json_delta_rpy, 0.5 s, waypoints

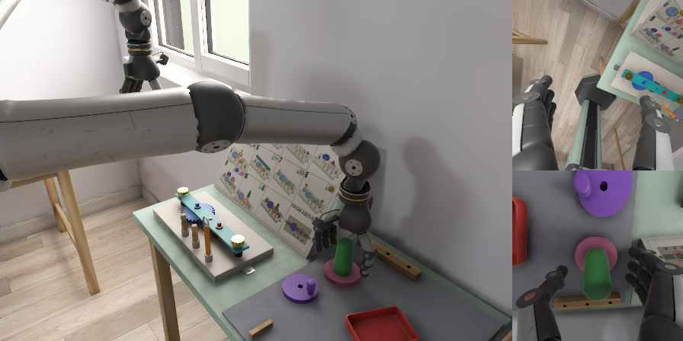R 714 -291 858, 0 3 -100, -11 99 3, 91, tips 0 -56 145, 23 53 147, 0 53 147, -23 51 147. L 478 256 1069, 0 0 -100, 44 -90 0, 126, tips 0 76 145, 23 -74 147, 0 -74 147, -23 -74 147. Base. Camera 215 -770 1422, 45 76 -47, 86 -51 -1

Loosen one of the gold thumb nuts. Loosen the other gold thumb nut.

{"right": {"position": {"x": -1.7, "y": 9.6, "z": 81.3}, "rotation": {"roll": 0.1, "pitch": 0.2, "yaw": 0.0}, "thumb": {"thumb_x": 0.0, "thumb_y": 0.1, "thumb_z": 0.0}, "index": {"index_x": 0.0, "index_y": 1.2, "index_z": -0.1}, "ring": {"ring_x": 0.0, "ring_y": 1.6, "ring_z": -0.2}}, "left": {"position": {"x": 0.0, "y": -0.3, "z": 0.0}, "index": {"index_x": 0.0, "index_y": -0.1, "index_z": 0.0}, "middle": {"middle_x": 0.0, "middle_y": -0.1, "middle_z": 0.0}, "ring": {"ring_x": 0.0, "ring_y": -0.1, "ring_z": 0.0}}, "base": {"forward": 0.0, "left": 0.1, "turn_left": 0.0}}
